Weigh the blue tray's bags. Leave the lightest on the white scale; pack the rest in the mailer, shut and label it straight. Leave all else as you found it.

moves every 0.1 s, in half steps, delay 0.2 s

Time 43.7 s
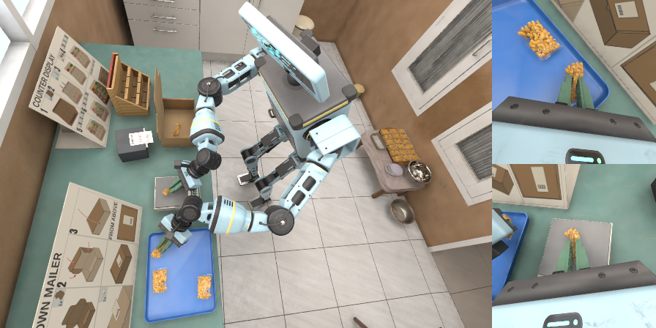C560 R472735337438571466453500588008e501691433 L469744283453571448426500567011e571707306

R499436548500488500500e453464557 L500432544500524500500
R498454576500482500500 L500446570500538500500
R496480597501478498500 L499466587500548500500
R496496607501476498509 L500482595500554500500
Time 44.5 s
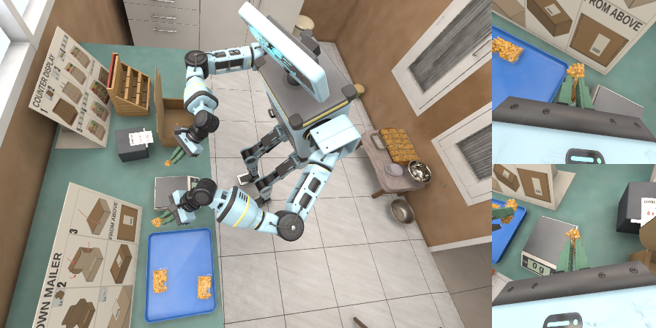C560 R471720365447570453434500575007e484685466 L469727308434571474464500593008e578701300

R499502610500474500500 L506494597500552500500
R499502610500474500500e520492637 L506510582500544500500
R499504610501472498500e531484636 L504530565500536500500
R499504610501472498500e544482633 L502544535500520500500
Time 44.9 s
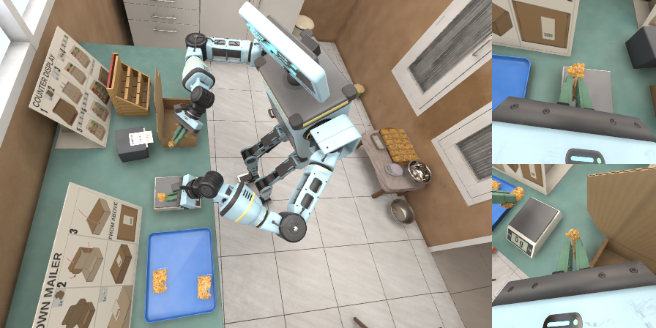C560 R470720389456570444421500561008e482685496 L470726329429571502503500600008e579701299

R497508606501474498500e552486620 L501542511
R493524585500478500500e550496594 L500526500
R493544556500484500500e536506560
R491558521501490498500 L501502498501500498500
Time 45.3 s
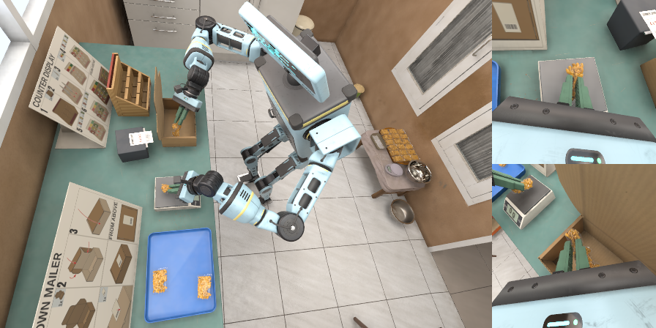C560 R470721412469571437410500544008e491682524 L471733338431571514520500598008e579704300

R488564493 L501502498
R491560482
R493546484
R496526492
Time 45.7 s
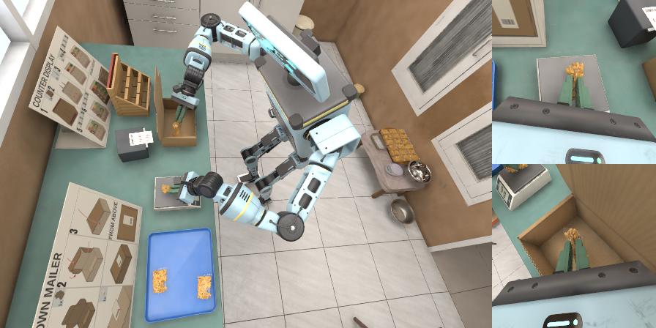C560 R468731419474571434407500537008e495685530 L471735338431571514520500598008e579705300

R500508497
hold
hold
hold
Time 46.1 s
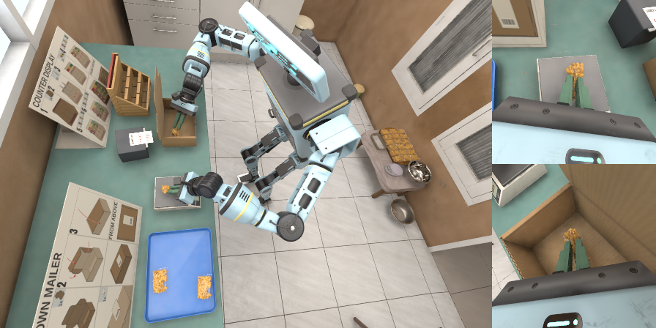C560 R467739416474571434407500537008e494689527 L471735338431571514520500598008e579704300

hold
hold
hold
R500500500500500500537 L500500500500500500540
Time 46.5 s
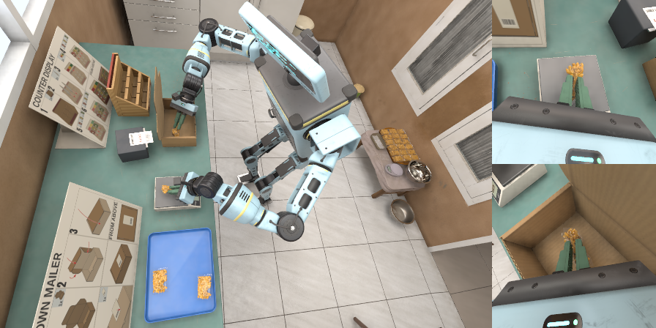C560 R467739416474571435407500537008e494689527 L471735338431571514520500598008e579705300

L500500500500500500540
L500500500500500500540
L500500500500500500540
L500500500500500500532
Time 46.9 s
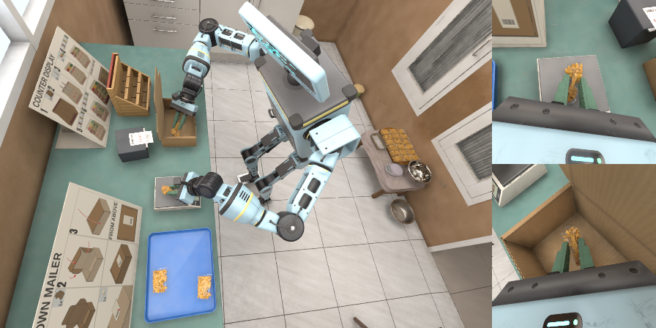C560 R467739416474571435407500537025e494689527 L471735338431571514520500598026e579705300

hold
hold
hold
R500490503 L500494500
